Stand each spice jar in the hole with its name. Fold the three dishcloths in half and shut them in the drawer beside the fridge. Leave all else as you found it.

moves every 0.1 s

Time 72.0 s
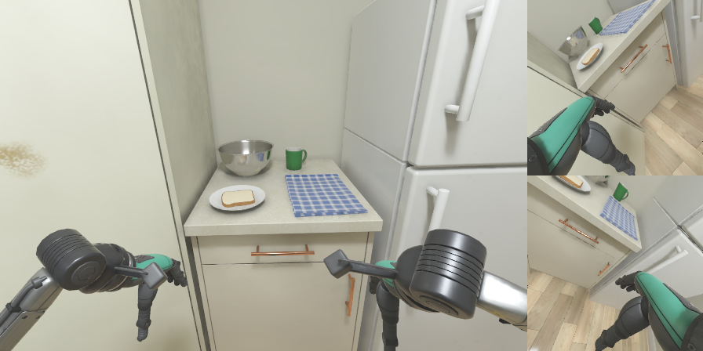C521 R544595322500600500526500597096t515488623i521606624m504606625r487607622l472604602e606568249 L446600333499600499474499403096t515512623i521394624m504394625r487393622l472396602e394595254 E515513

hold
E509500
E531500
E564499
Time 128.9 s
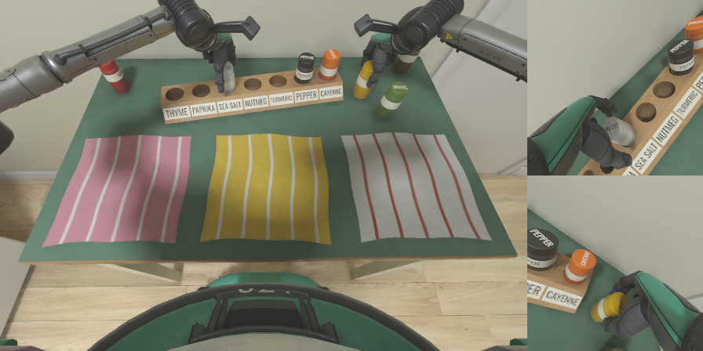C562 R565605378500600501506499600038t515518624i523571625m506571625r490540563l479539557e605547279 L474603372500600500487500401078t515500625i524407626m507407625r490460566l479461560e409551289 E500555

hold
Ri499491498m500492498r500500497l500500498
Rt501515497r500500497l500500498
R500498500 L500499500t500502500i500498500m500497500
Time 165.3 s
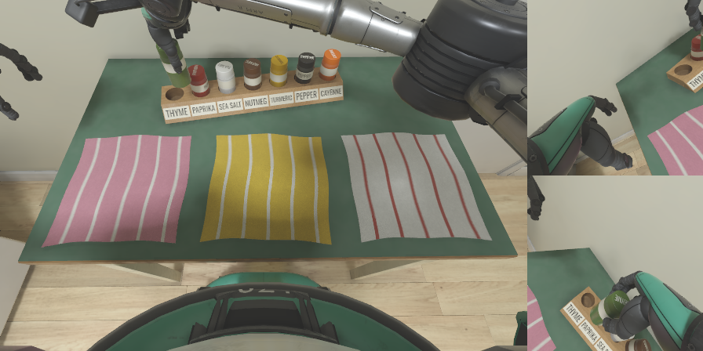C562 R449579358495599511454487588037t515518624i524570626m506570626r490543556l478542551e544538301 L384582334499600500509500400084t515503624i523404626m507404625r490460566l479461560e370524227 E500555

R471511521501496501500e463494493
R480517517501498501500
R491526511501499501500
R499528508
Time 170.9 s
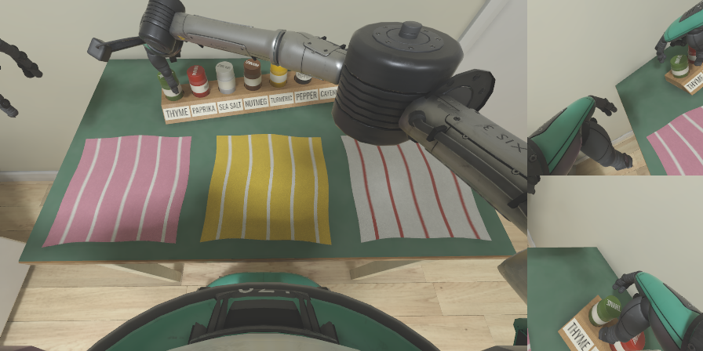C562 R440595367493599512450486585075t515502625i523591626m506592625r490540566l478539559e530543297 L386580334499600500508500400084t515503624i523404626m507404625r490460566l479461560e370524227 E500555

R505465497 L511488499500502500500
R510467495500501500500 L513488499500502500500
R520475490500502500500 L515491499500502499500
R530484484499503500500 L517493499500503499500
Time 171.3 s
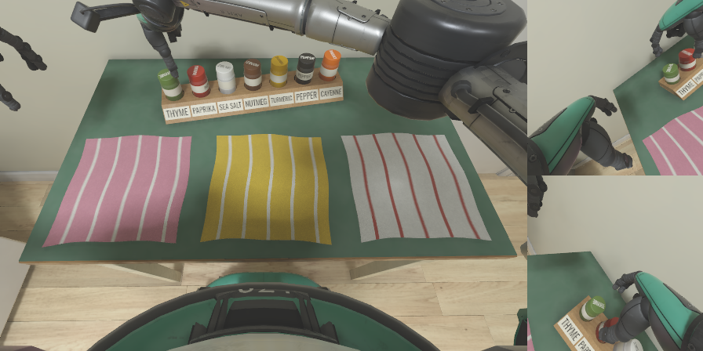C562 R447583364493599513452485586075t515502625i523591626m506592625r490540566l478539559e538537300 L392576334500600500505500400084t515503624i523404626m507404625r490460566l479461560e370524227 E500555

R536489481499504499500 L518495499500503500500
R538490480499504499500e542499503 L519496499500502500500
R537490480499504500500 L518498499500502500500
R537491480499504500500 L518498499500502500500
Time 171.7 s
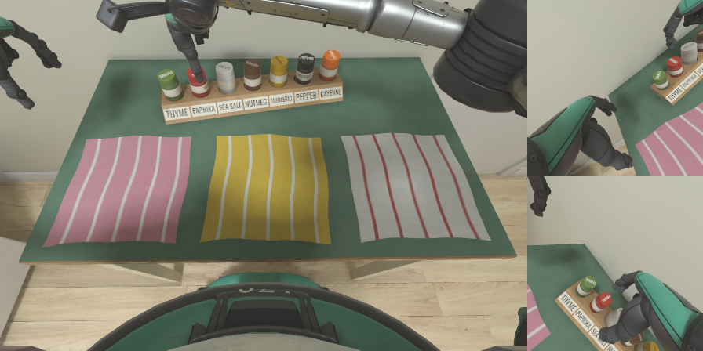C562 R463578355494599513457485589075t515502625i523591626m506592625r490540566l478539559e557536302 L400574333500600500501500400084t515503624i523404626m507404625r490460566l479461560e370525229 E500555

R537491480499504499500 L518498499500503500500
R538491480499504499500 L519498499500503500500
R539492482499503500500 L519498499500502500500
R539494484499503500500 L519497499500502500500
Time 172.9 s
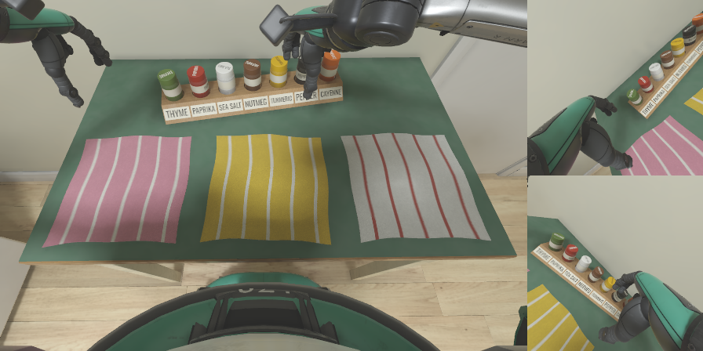C562 R516572339495599515473484595075t515502625i523591626m506592625r490540566l478539559e605533282 L424572332500600500490500401084t515503624i523404626m507404625r490460566l479461560e371530239 E500555

R542498490500503499500 L519497499500503500500
R542498491500503499500 L519497499500502500500
R541498491500504500500 L518498499500502500500
R541498491500504500500 L518498499500503500500
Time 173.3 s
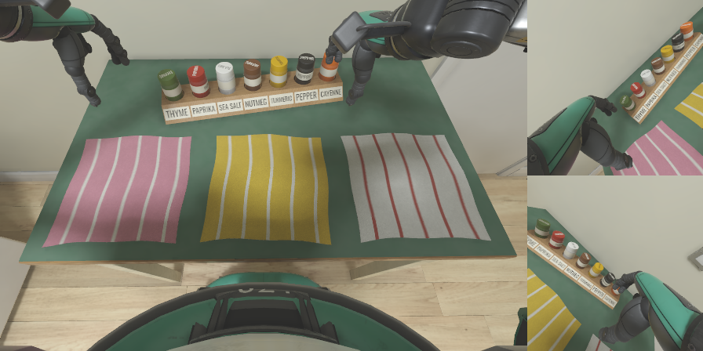C562 R534571335496599516478483596075t515502625i523591626m506592625r490540566l478539559e617532266 L432571332500600500486500401084t515503624i523404626m507404625r490460566l479461560e372533244 E500555

R538497491500503500500 L517498499
R533497492500503500500 L515498499500502500500
R526498494 L511499499
R518499496500502500500 L508499499500501500500
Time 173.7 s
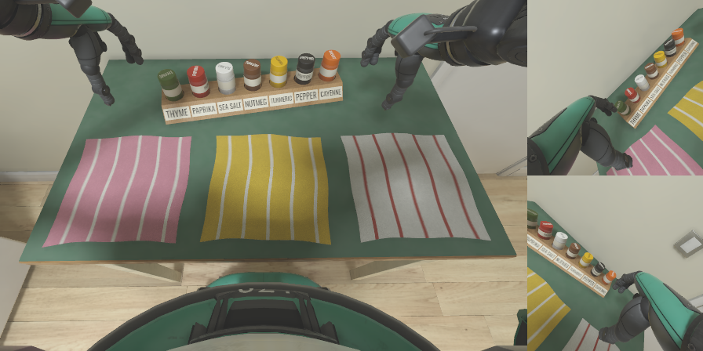C562 R548570332497599517482483597075t515502625i523591626m506592625r490540566l478539559e624531252 L438570332500600500484500401084t515503624i523404626m507404625r490460566l479461560e373535249 E500555

R509500498 L504500500
R503500500
L500500500
hold
B499500500
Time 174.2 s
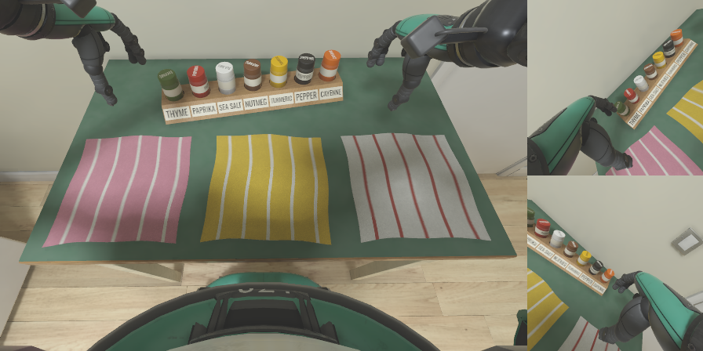C562 R549570332497599517483483597075t515502625i523591626m506592625r490540566l478539559e625530249 L439570332500600500483500401084t515503624i523404626m507404625r490460566l479461560e374536250 E500555

B492500500
B480500500
B466500501
B455500501
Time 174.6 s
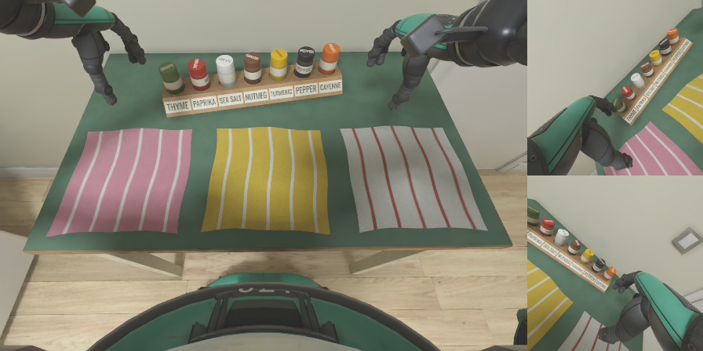C562 R549571332497599516483484597075t515502625i523591626m506592625r490540566l478539559e625530247 L439571331500600499483499401084t515503624i523404626m507404625r490460566l479461560e373535248 E500555

B446500500
B441500500
B441500501
R500500500 B445500501
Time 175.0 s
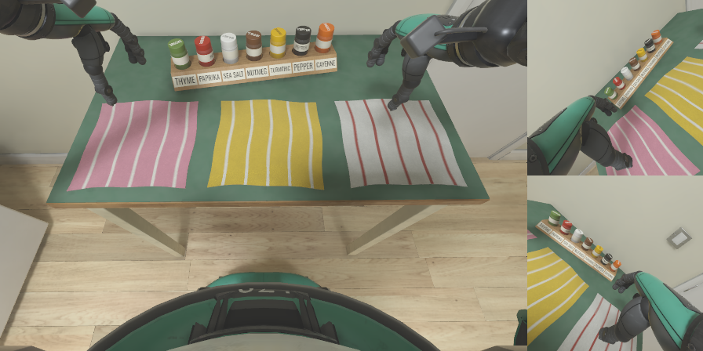C562 R549570332497598517483483597075t515502625i523591626m506592625r490540566l478539559e625530250 L439570332500600500483500401084t515503624i523404626m507404625r490460566l479461560e373536250 E500555

B452500501
B462500501
B475500500
hold
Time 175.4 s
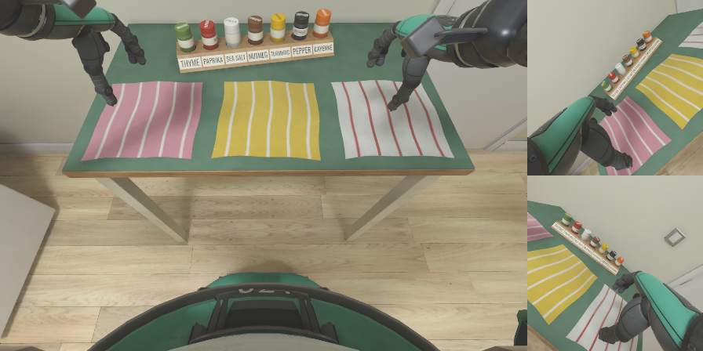C562 R549570332497598518483482597075t515502625i523591626m506592625r490540566l478539559e625530251 L439570332500600501483501401084t515503624i523404626m507404625r490460566l479461560e373536251 E500555

B498501503
B500504510
B499508517
B499511523
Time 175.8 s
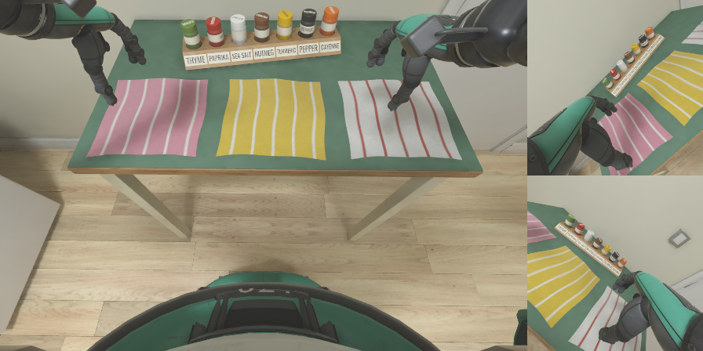C562 R549571332497599517483483597075t515502625i523591626m506592625r490540566l478539559e623530249 L439571331500600500483500401084t515503624i523404626m507404625r490460566l479461560e372535247 E500555

B498514529
B497516536
B497519542
B497522548
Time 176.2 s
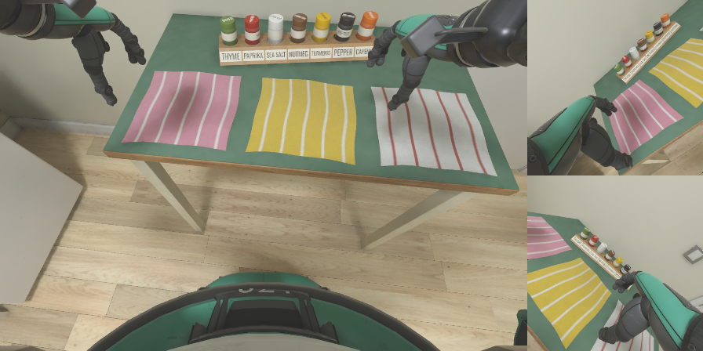C562 R549570332497599517483483597075t515502625i523591626m506592625r490540566l478539559e624530249 L439570332500600500483500401084t515503624i523404626m507404625r490460566l479461560e373536249 E500555

B497525553
B496527559
B495529564
B494531568
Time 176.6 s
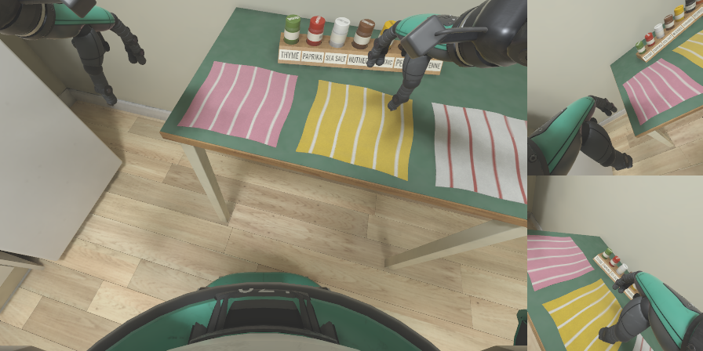C562 R549570332497599517483483597075t515502625i523591626m506592625r490540566l478539559e625530249 L439571332500600500483500401084t515503624i523404626m507404625r490460566l479461560e373536249 E500555

B493532571
B493534575
B493536578
B493537580
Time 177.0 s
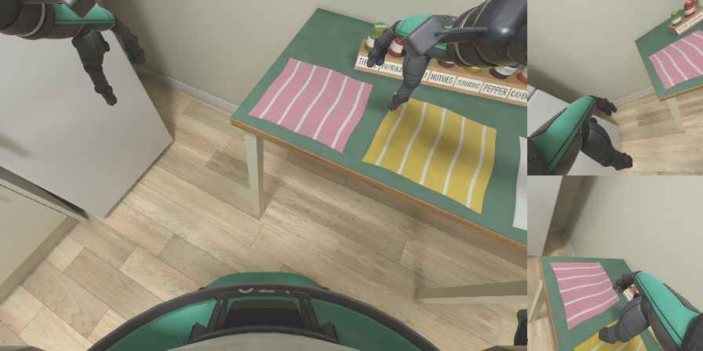C562 R549570332497599517483483597075t515502625i523591626m506592625r490540566l478539559e624530249 L439570332500600500483500401084t515503624i523404626m507404625r490460566l479461560e373536249 E500555

B493537582
B493538584
B492538584
B492538584
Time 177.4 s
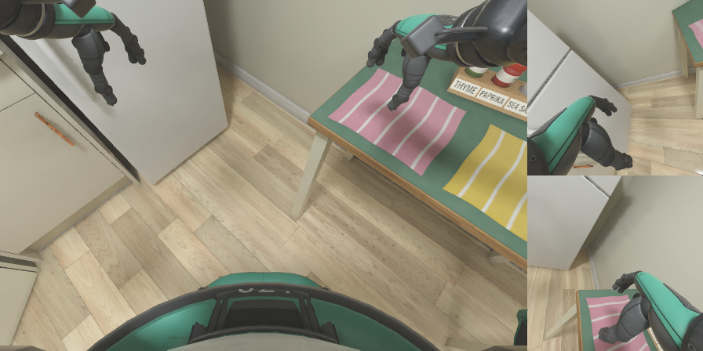C562 R549570332497599517483483597075t515502625i523591626m506592625r490540566l478539559e625530249 L439571332500600500483500401084t515503624i523404626m507404625r490460566l479461560e373535249 E500555

B493538584
B493538583
B493537581
B493536579
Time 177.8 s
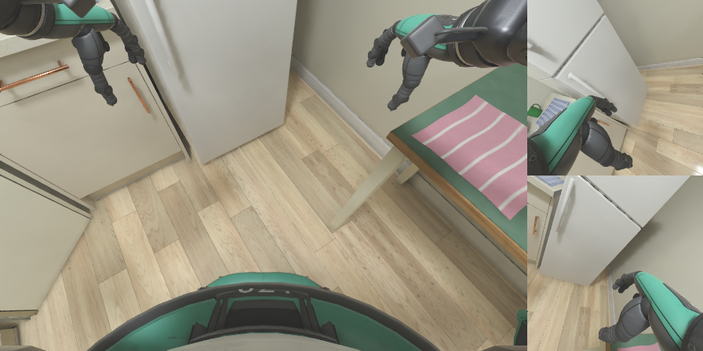C562 R549570332497599517483483597075t515502625i523591626m506592625r490540566l478539559e625530249 L439571332500600500483500401084t515503624i523404626m507404625r490460566l479461560e374536249 E500555

B493535577
B493534574
B494532570
B495530566
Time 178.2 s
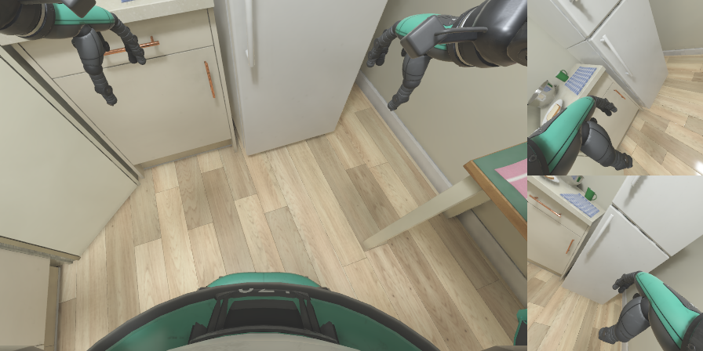C562 R549570332497599517483483597075t515502625i523591626m506592625r490540566l478539559e625530249 L439571332500600500483500401084t515503624i523404626m507404625r490460566l479461560e374536249 E500555

B495528561
B495526556
B496523551
B497520546
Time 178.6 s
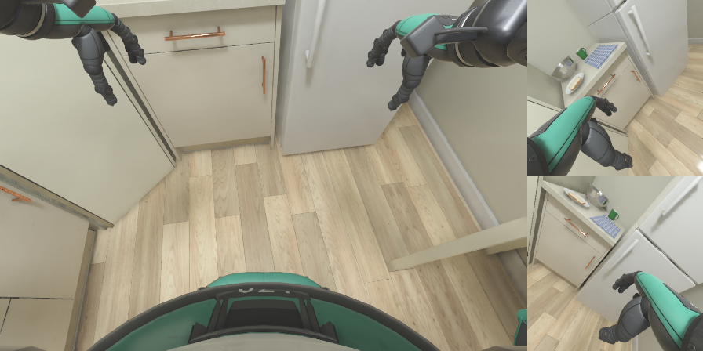C562 R549570332497599517483483597075t515502625i523591626m506592625r490540566l478539559e625530249 L439571332500600500483500401084t515503624i523404626m507404625r490460566l479461560e374536250 E500555

B497518539
B498515533
B498512527
B499509520
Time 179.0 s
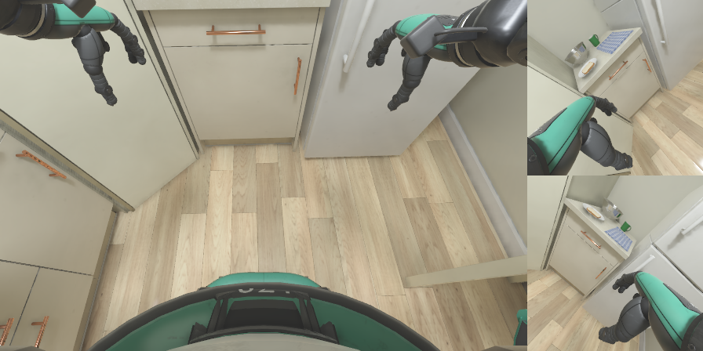C562 R549570332497599517483483597075t515502625i523591626m506592625r490540566l478539559e625530249 L439571332500600500483500401084t515503624i523404626m507404625r490460566l479461560e374536249 E500555

B499506513
B500503506
hold
hold
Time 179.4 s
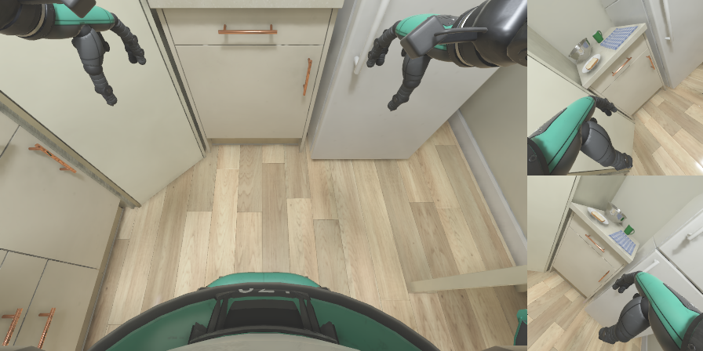C562 R549570332497599517483483597075t515502625i523591626m506592625r490540566l478539559e625530249 L439570332500600500483500401084t515503624i523404626m507404625r490460566l479461560e374536250 E500555

hold
hold
hold
E500490
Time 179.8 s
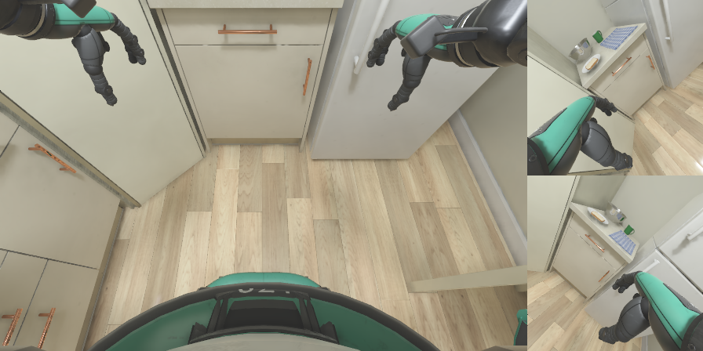C562 R549570332497599517483483597075t515502625i523591626m506592625r490540566l478539559e625530249 L439570332500600500483500401084t515503624i523404626m507404625r490460566l479461560e374536250 E500555

E500471
E500455
E500456
hold
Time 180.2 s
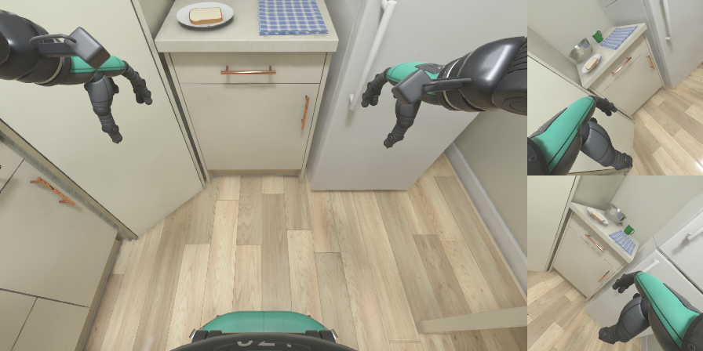C554 R549573330497599517483483597075t515502625i523591626m506592625r490540566l478539559e625533247 L439573329500600500483500401084t515503624i523404626m507404625r490460566l479461560e373538247 E500547

hold
hold
hold
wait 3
B501500500
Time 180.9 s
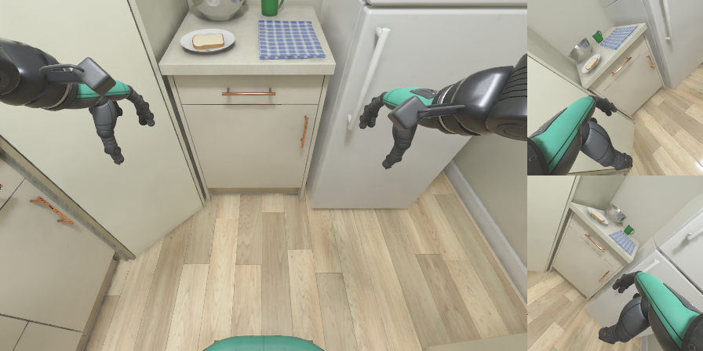C551 R549574329497599517483483597075t515502625i523591626m506592625r490540566l478539559e625534246 L439574329500600500483500401084t515503624i523404626m507404625r490460566l479461560e373539247 E500544

B505498500
B511495500
B518492501
B524490501
